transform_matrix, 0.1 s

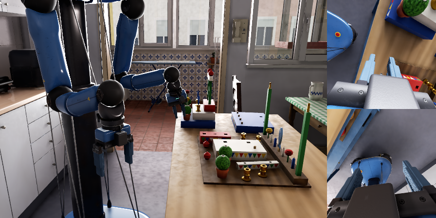R 480 -216 119, 0 0 -100, 0 -100 0, 94. L 277 334 115, -4 34 -94, 66 72 23, 30. Base. Camera 1075 -630 495, -66 70 -27, 73 69 0
right matrix: 1.000 0.000 0.000 0.480 0.000 -1.000 0.001 -0.216 0.000 -0.001 -1.000 0.119; gripper: 0.094
left matrix: -0.753 0.657 -0.044 0.277 0.607 0.718 0.340 0.334 0.255 0.229 -0.939 0.115; gripper: 0.030
base: 0.000 0.000 0.000

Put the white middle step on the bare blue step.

right matrix: 1.000 0.000 0.000 0.480 0.000 -1.000 0.000 -0.216 0.000 0.000 -1.000 0.119
left matrix: -0.753 0.657 -0.044 0.277 0.607 0.718 0.340 0.334 0.255 0.230 -0.939 0.115
base: -0.003 0.027 -0.123
